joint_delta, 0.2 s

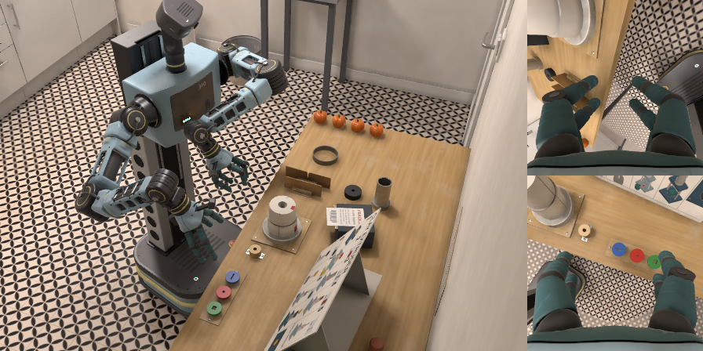R joints 34 59 -4 104 77 -97 76, 510 -358 167, 41 28 -87, 57 -82 0, 112, tips 19 -66 131, 19 66 131, -19 66 131, -19 -66 131. L joints 106 -12 -100 98 84 -98 140, 360 -80 94, 43 27 -86, -73 -45 -51, 44, tips 19 30 131, 19 -30 131, -19 -30 132, -19 29 131. Torso joints 603. Base. Camera 1250 -1044 1291, -47 58 -67, 78 62 -1

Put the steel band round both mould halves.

R507496493497496499501500t500500500i500500499m500500500r500500499 L499504499500499502497501i500499500m500500499r500500500 B475483537
